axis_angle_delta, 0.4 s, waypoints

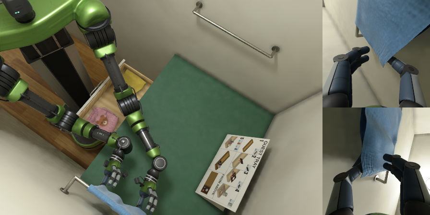R 667 -77 1158, 59 -42 70, -7 83 55, 31, tips 0 -25 146, 12 24 146, -12 23 147. L 837 3 1147, 58 -49 64, 2 -78 -62, 31, tips 0 24 146, 12 -23 147, -12 -24 147. Base. Camera 738 41 2170, -23 25 -94, 55 83 9

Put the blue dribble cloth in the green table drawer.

right position: -1.6 3.4 0.8; gripper: 3.1; thumb: 0.0 0.1 0.0; index: 0.0 0.0 0.0; middle: 0.0 0.0 0.0
left position: -1.2 2.5 1.1; rotation: -0.76 -0.65 -0.08 0.1; gripper: 3.2; thumb: 0.0 0.0 0.0; index: 0.0 -0.1 0.0; middle: 0.0 -0.1 0.0
base: 0.0 0.0 0.0
